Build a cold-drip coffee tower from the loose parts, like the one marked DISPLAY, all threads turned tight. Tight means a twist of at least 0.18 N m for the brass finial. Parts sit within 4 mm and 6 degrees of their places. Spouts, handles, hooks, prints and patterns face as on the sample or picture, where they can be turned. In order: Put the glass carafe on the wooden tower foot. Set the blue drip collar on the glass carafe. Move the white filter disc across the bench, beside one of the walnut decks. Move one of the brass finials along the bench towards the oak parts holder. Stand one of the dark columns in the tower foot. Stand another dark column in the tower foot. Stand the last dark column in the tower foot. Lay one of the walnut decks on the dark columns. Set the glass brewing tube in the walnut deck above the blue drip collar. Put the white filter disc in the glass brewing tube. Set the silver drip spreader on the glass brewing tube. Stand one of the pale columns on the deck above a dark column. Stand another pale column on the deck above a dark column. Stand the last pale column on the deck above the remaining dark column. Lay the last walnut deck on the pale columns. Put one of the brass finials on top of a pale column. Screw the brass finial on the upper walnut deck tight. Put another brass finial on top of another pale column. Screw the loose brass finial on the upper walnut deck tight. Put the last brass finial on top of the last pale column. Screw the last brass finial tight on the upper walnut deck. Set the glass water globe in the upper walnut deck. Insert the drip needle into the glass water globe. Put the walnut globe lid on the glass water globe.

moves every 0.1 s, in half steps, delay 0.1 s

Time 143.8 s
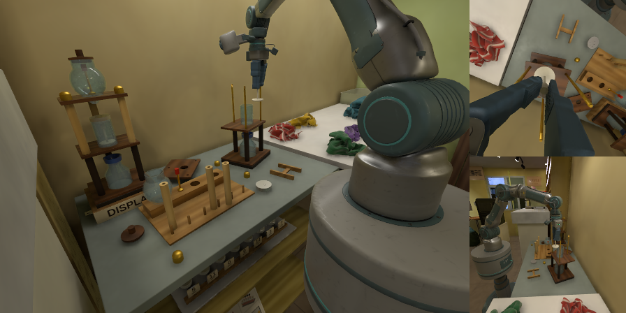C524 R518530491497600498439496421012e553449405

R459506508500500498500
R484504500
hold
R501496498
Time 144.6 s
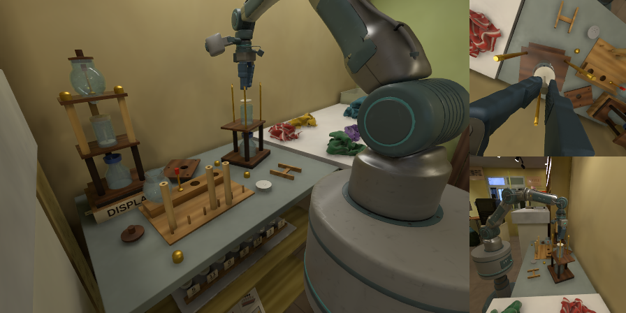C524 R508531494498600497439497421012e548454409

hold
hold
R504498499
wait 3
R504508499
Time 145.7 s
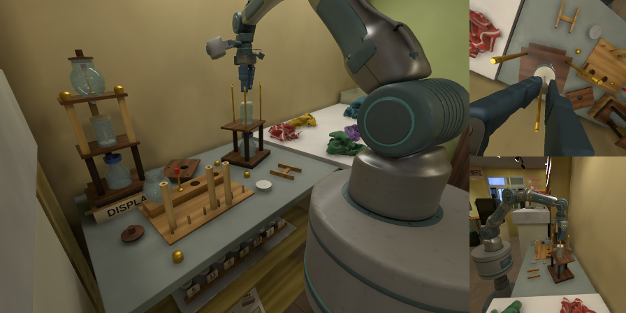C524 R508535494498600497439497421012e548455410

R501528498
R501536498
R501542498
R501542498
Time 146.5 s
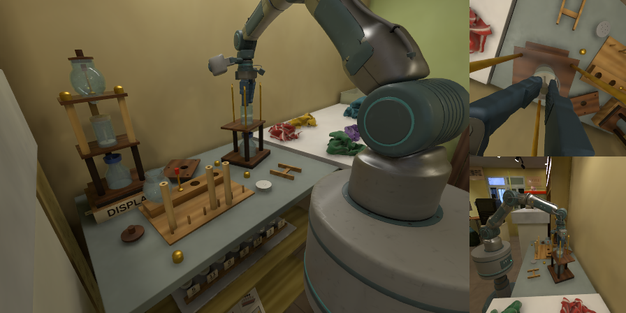C524 R508550494498600497439496421012e547457412

hold
hold
R502498500500500500510
R502498500500500500505
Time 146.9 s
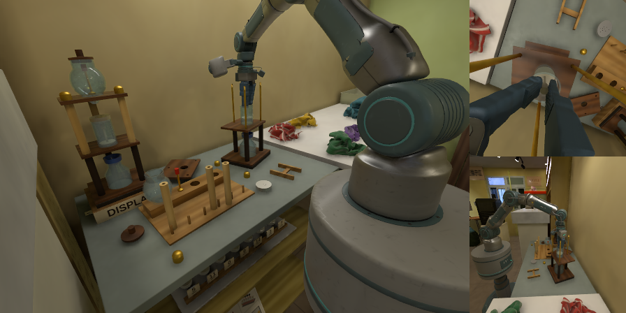C524 R508551494498600497439496421012e547457412

hold
hold
hold
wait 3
R501484496
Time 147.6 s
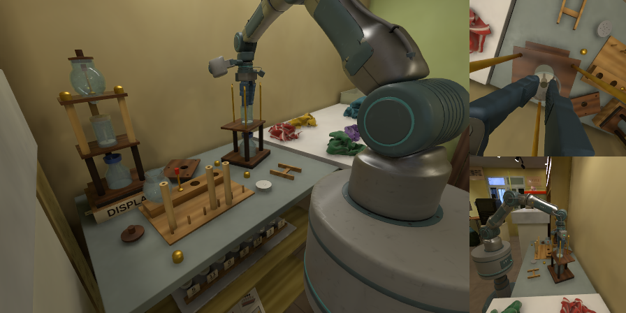C524 R508551494498600497439496421017e547458412

R501468496
R501452498
R499450496502498500500
R493466487505490497500
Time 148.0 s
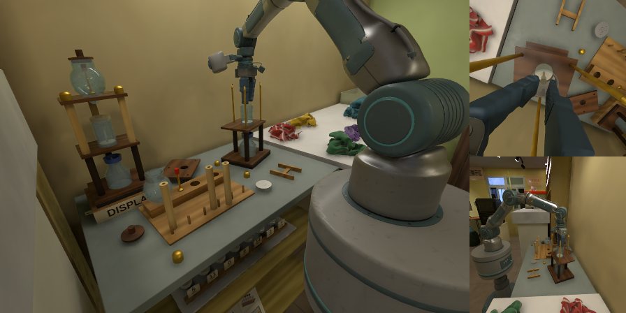C524 R508545494498600497439496421017e547456411

R481486474508480492500
R464508447509472487500
R452520423509466485500
R453532400504462484500
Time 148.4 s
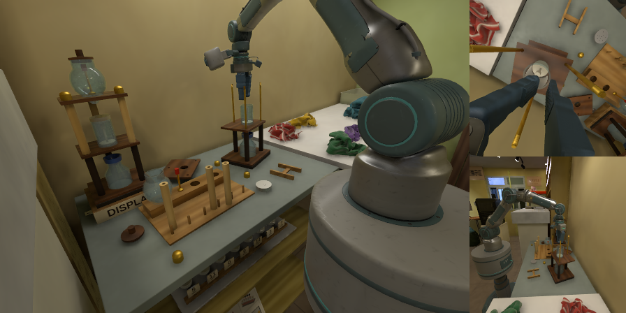C524 R504542489503600502450503414017e545452405

R462540388500462484540
R478554386496464484540
R494568390492466485540
R514580398487474489536
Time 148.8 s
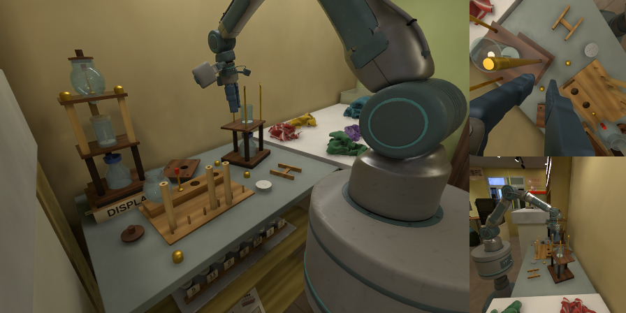C524 R496551466514599506477510403035e539446393

R532584404485484489500
R545584408485492489500
R552584409485496489500
R556582410485498491500
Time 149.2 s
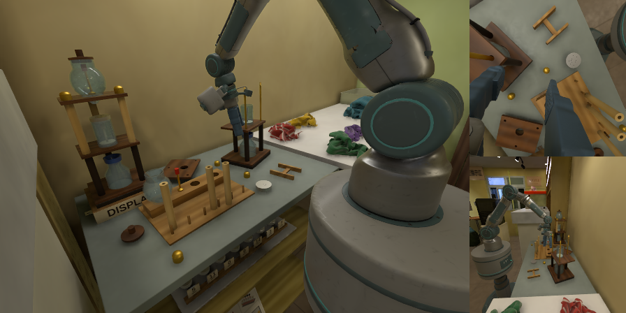C524 R500567448521598501491503400071e536446390

R554582410485498491500
R552580417486498493500
R548576428488498495500
R542564446491500496500
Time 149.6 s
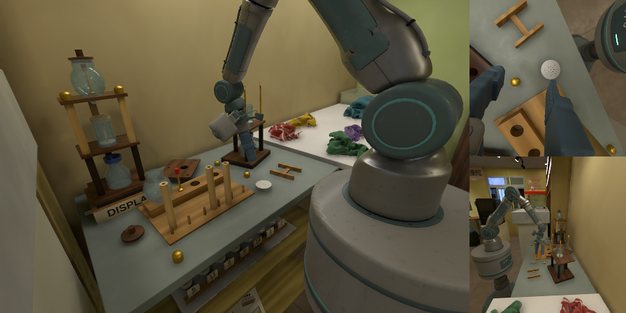C524 R512587427529595491493493400071e532448391

R532552461495500497500
R519534479498500499500
R512518489
R505506497498500500500
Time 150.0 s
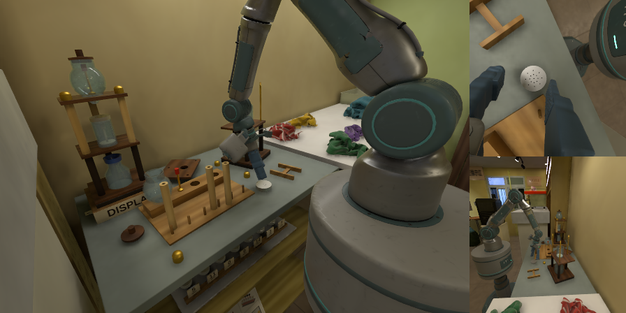C524 R519599418531594487494489401071e529453395

hold
R502498500
hold
hold
hold
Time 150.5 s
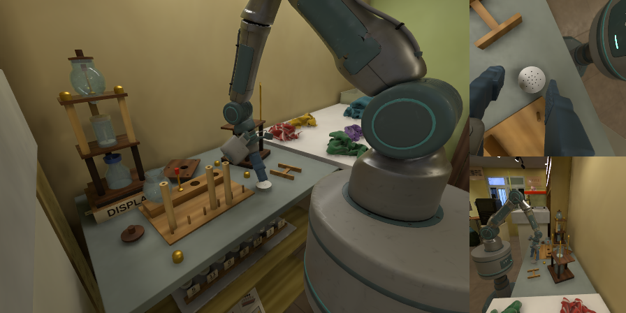C524 R520600418531594486494488401071e528454396

R507514496
R513532493
R517544492
R517544494
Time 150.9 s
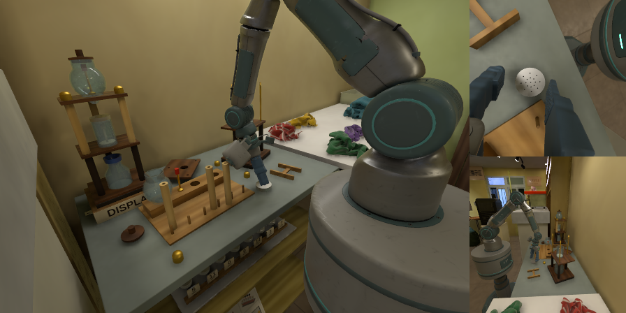C524 R521605417531594486494488401071e527456398

R515532494
R509518496500500502496
R504508499
R503502503
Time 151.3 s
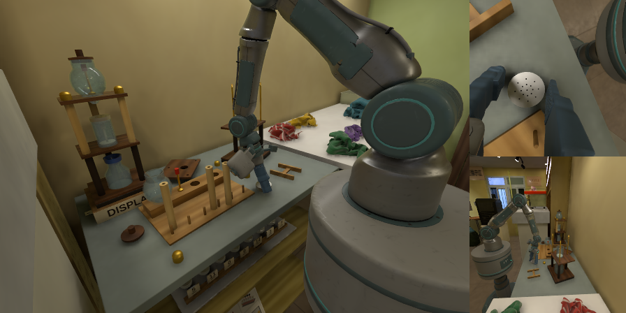C524 R523612416531594486494488401067e525460401

hold
R502498501
R502498500500500500480
hold
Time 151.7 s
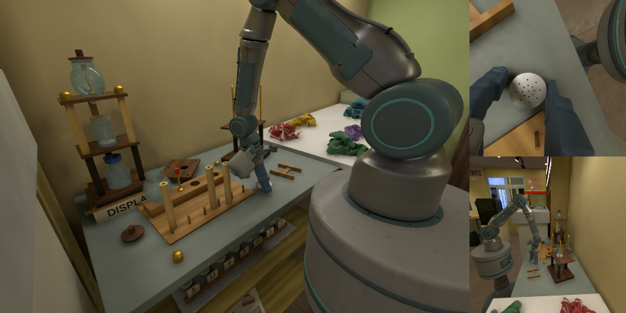C524 R523612417530594486494488401063e525461402

hold
hold
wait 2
R504478499
R502456501
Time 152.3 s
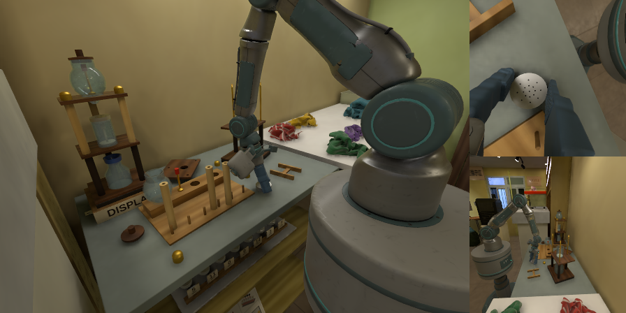C524 R523612417531594486494488401058e525461402

R502436510500500498500
R504424524500502498500
R506408548498504499500
R510394567498506499500
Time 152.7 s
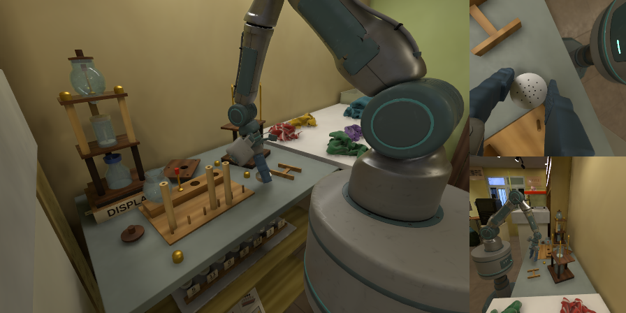C524 R523600419531594486493488401058e531453397

R509390580500506500500
R510390584500504502500
R508390584501504504500
R509390586503504505500
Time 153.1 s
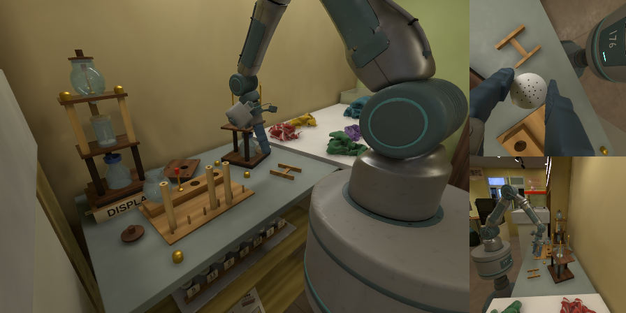C524 R525578435529594484489486402058e542445394

R507392589503502505500
R506396591502500508500
R499406597502500508500
R490418603502500508500
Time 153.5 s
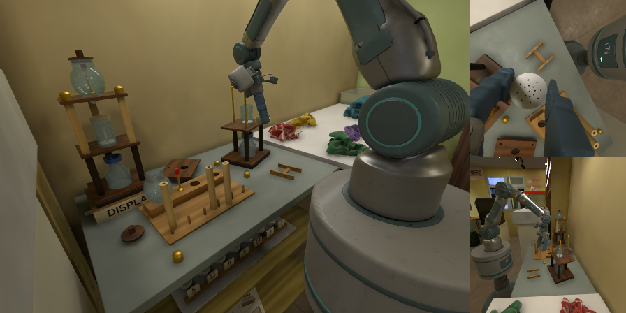C524 R526555454524596484488486402058e549443394

R477438607
R466460603500500500500
R451482586501500496500
R446496567502500491500
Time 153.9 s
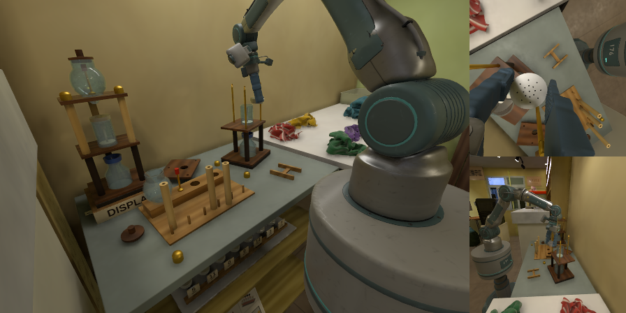C524 R521541476520596483488485402058e547451405

R454504540503500487500
R470508522502502485500
R487506507
R498502500
